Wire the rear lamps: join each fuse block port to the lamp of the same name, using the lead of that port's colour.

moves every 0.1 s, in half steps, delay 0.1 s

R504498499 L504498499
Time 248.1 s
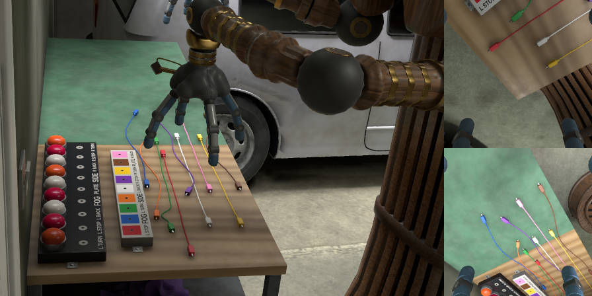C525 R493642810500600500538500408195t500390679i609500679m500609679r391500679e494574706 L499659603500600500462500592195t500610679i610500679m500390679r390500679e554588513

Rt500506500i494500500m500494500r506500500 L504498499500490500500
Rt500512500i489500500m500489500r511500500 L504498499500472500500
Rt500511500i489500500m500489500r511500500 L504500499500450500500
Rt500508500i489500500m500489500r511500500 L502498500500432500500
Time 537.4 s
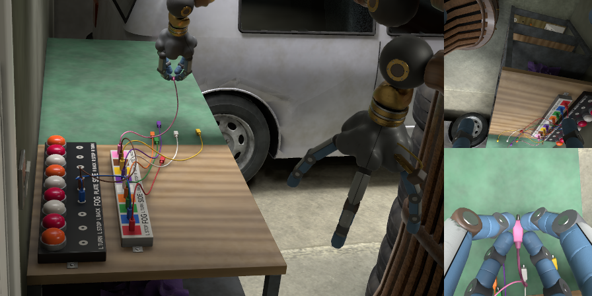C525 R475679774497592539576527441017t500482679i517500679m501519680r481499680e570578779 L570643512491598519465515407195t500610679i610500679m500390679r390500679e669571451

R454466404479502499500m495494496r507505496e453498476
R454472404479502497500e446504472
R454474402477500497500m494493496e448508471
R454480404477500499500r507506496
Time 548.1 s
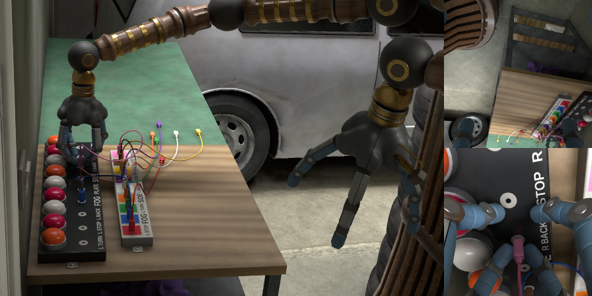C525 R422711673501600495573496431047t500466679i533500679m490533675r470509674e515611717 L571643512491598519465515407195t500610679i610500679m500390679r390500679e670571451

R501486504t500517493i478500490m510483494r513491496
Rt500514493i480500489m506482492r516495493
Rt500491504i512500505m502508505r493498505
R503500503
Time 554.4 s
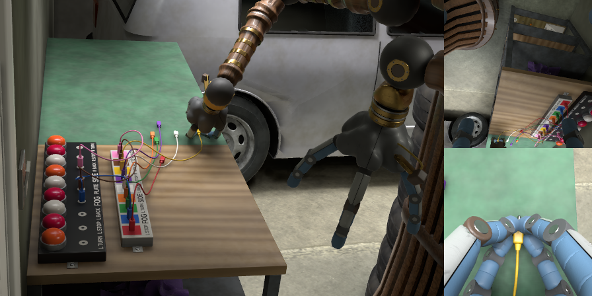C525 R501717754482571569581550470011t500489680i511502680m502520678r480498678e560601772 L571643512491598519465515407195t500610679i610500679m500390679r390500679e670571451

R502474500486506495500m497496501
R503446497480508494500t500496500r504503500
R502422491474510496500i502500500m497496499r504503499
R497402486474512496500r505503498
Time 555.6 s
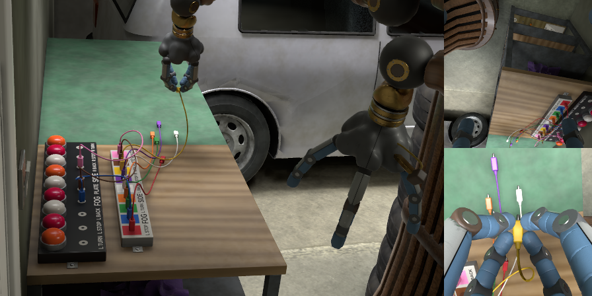C525 R481675737500596526574518435017t500482679i518500679m501519679r481499679e565579776 L570643512491598519465515407195t500610679i610500679m500390679r390500679e669571451

R410472450474510502500r507505497e443522466
R408478450474512502500e440532463
R407484448474512502500m494493497r507506497e439534459
R407492448474510502500m494493496r508506496e437532453
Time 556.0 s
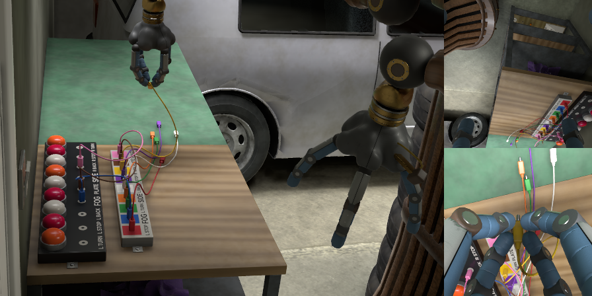C525 R457669724501600504567502426017t500482679i518500679m501519679r481499679e549584767 L571642512491598519465515407195t500610679i610500679m500390679r390500679e670570451

R408498450474510504500e443538452
R406500451475510506500e440536447
R408510450475512506500m493492496
R412526451475512506500r509506496
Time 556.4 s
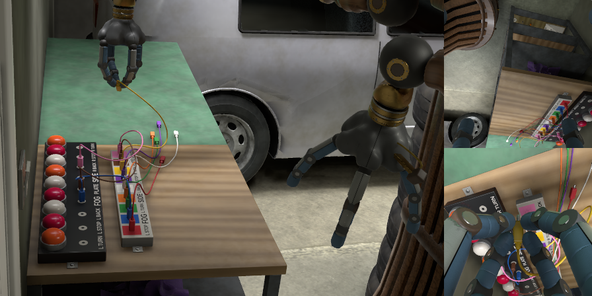C525 R436670712499599484561488422017t500482679i518500679m501519679r481499679e536593755 L571643512491598519465515407195t500610679i610500679m500390679r390500679e670572451

R417540456475510506500
R432566465475510508500m493491496r509507496e461562441
R448588473475512508500e476568450
R472600486475512508500m492491496r509507495e494578466
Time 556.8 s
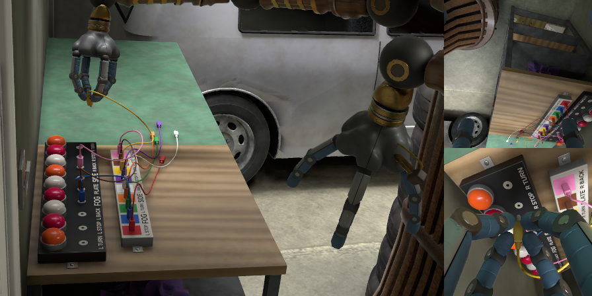C525 R420683703494594465555474421018t500482679i518500679m501519679r481499680e528605742 L570642512491598519465515407195t500610679i610500679m500390679r390500679e670571451

R489604496476512510500m492490495r510507495e508584482
R499590502476512510500
R503574505478512509500
R505550505483510508500
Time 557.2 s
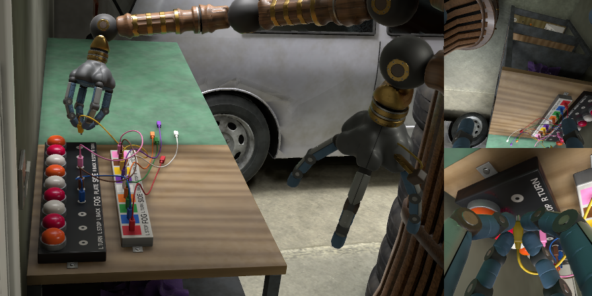C525 R418702702486585449550462422018t500482679i518500679m501519680r481499679e531622740 L571642512491598519465515407195t500610679i610500679m500390679r390500679e670571451

R505530503489506505500
R504512499495504503500m491489494r511508494
hold
R502498500
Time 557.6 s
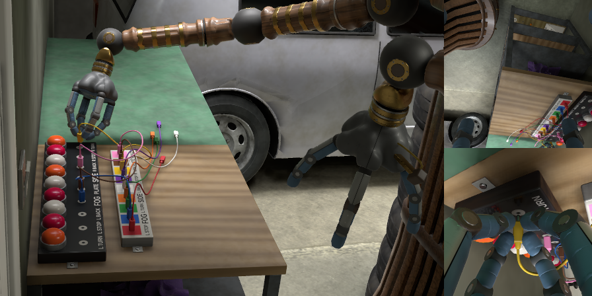C525 R418706702482582445549459423017t500482679i518500679m501519679r481499679e533627740 L571643512491598519465515407195t500610679i610500679m500390679r390500679e670571451

hold
Rm491488494
Rr512508494
R502500500m491488493r512508493
R501502496500498500500
R501502494r512509493
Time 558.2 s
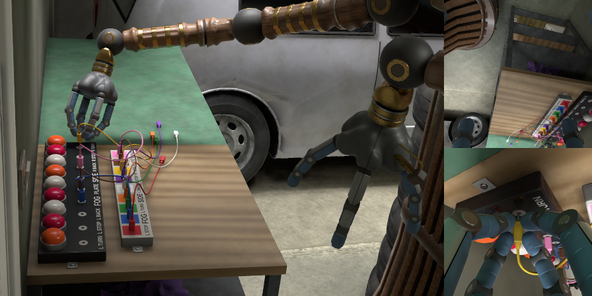C525 R418707702482582446549460423017t500482679i518500679m501519679r481499679e533627739 L571642512491598519465515407195t500610679i610500679m500390679r390500679e670571451

R500504492m490488493r512509493
R501504494
R501504496m490487493r513509493
R501504498
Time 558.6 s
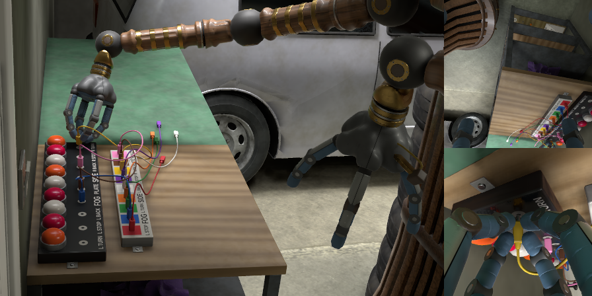C525 R417708700482582445549459423017t500482679i518500679m501519679r481499679e532627738 L571643512491598519465515407195t500610679i610500679m500390679r390500679e670571451

R501504498
R504504501502500500500
R505502503505500497500m489487493r513510493
R503502505511500495500r514510493
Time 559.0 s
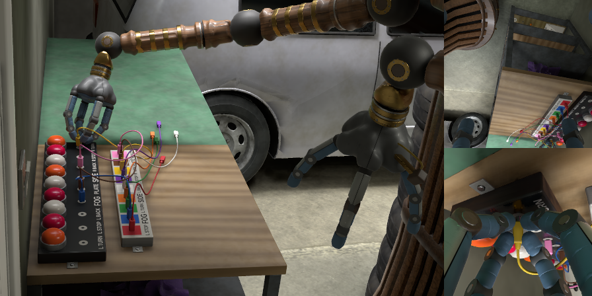C525 R417709700483583447549460422017t500482679i518500679m501519679r481499679e531627737 L571643512491598519465515407195t500610679i610500679m500390679r390500679e670571451

R504502507519500495500
R505500505523500492500m490486493e482468492
R504496501527500492500m490486492r515510492
R501494498531500491500m490485492
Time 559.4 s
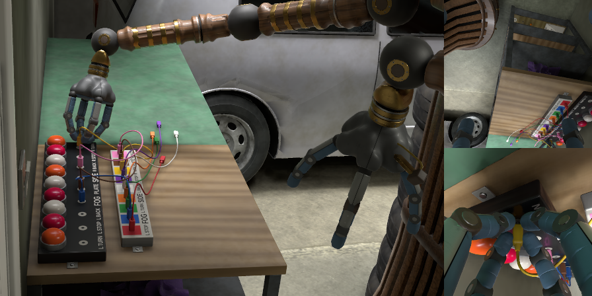C525 R418709702487591461547471417018t500482679i518500679m500519680r481500680e528621737 L571643512491598519465515407195t500610679i610500679m500390679r390500679e670571451

R501494496531500491500
R501494496531500491500
R503494495531500491500m490484491r516510491
R501494496529500491500
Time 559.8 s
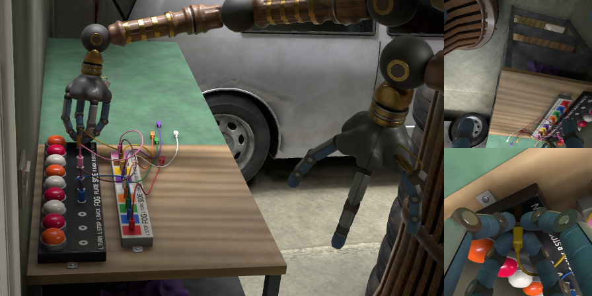C525 R418708702493598479546485412018t500482679i518500679m500519680r481500680e524616733 L571643512491598519465515407195t500610679i610500679m500390679r390500679e670571451

R501496498525500492500
R501496498517500494500m490484491
Rm490483491r517510491
R503498503m490483490r517510490
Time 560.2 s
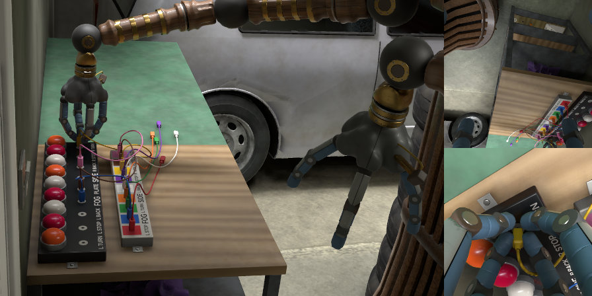C525 R418708701499600495545496411018t500482679i518500679m500519680r481500680e518611725 L571643512491598519465515407195t500610679i610500679m500390679r390500679e670571451

hold
hold
Rm490482490
Rr518511490
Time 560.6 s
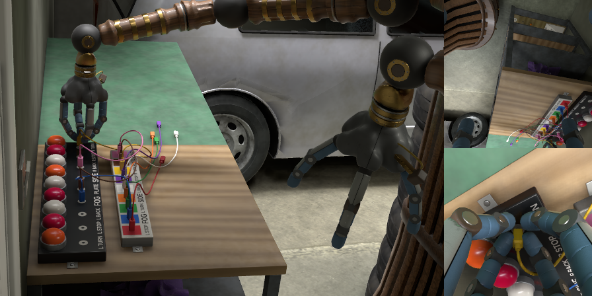C525 R418708701499600494545496411018t500482679i518500679m500519680r481499679e518611725 L571643512491598519465515407195t500610679i610500679m500390679r390500679e670571451

R502498500r518511489
R500500498m490482489
R499500496
R503502495m490481489r518511489
